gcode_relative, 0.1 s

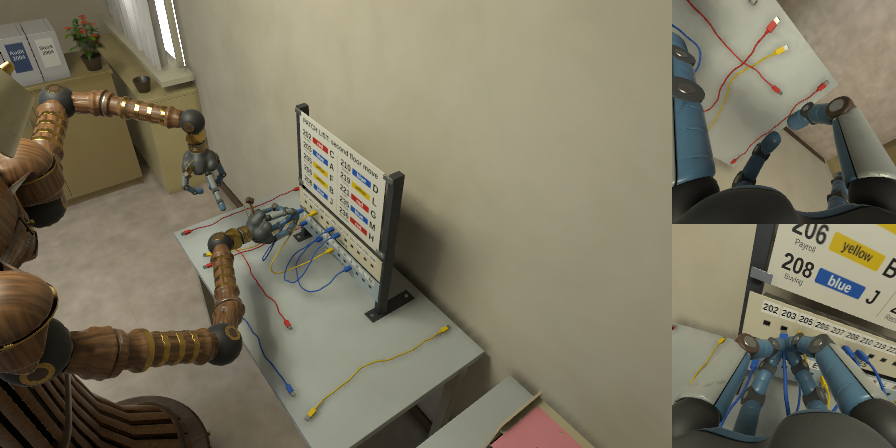R 789 301 985, 98 18 0, 16 -89 -43, 1, tips 0 -9 176, 10 1 177, 2 12 178, -12 -2 179. L 533 518 1018, 0 0 -100, -98 -19 0, 20, tips 0 20 163, 143 0 160, 0 -20 162, -144 0 160. Base. Camera 374 -921 2049, 33 68 -65, 91 -42 2

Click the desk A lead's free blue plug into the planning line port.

T1 G91 G1 X0.9 Y0.4 Z0.9 A0.8 B0.8 C0.0 S0.0
T2 G91 G1 X0.0 Y0.0 Z0.0 A0.0 B0.0 C0.0 S20.6
